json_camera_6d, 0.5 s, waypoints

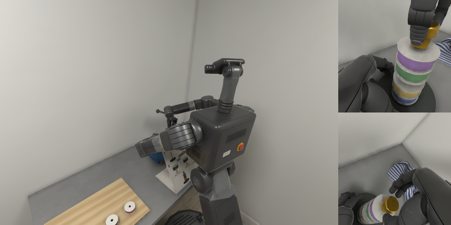R 9 129 1338, -6 91 41, 37 -36 86, 38, tips 15 20 124, 24 74 126, 6 74 126, -10 40 64, -21 39 57. L -19 252 1382, 55 57 61, 41 45 -79, 89, tips 15 5 124, 24 -99 126, 7 -99 125, -10 -40 66, -21 -39 59. Base. Camera 828, 6 -91 -41
{"right": {"position": [0.009, 0.129, 1.338], "rotation": [-0.927, -0.207, 0.313, 0.369, -0.361, 0.856], "gripper": 0.038, "thumb": [0.015, 0.020, 0.124], "index": [0.024, 0.074, 0.126], "middle": [0.006, 0.074, 0.126], "ring": [-0.010, 0.040, 0.064], "little": [-0.021, 0.039, 0.057]}, "left": {"position": [-0.019, 0.252, 1.382], "rotation": [0.728, -0.686, -0.011, 0.412, 0.451, -0.792], "gripper": 0.089, "thumb": [0.015, 0.005, 0.124], "index": [0.024, -0.099, 0.126], "middle": [0.007, -0.099, 0.125], "ring": [-0.010, -0.040, 0.066], "little": [-0.021, -0.039, 0.059]}, "base": [0.000, 0.000, 0.000]}

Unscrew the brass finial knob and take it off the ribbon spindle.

{"right": {"position": [0.008, 0.129, 1.336], "rotation": [-0.369, -0.398, 0.840, 0.927, -0.103, 0.360], "gripper": 0.021, "thumb": [0.015, 0.030, 0.124], "index": [0.024, 0.062, 0.126], "middle": [0.006, 0.063, 0.125], "ring": [-0.010, 0.040, 0.066], "little": [-0.021, 0.039, 0.060]}, "left": {"position": [-0.020, 0.256, 1.383], "rotation": [0.733, -0.680, -0.013, 0.412, 0.459, -0.787], "gripper": 0.074, "thumb": [0.010, 0.001, 0.124], "index": [0.024, -0.098, 0.125], "middle": [0.006, -0.098, 0.125], "ring": [-0.010, -0.040, 0.066], "little": [-0.021, -0.039, 0.059]}, "base": [0.000, 0.000, 0.000]}
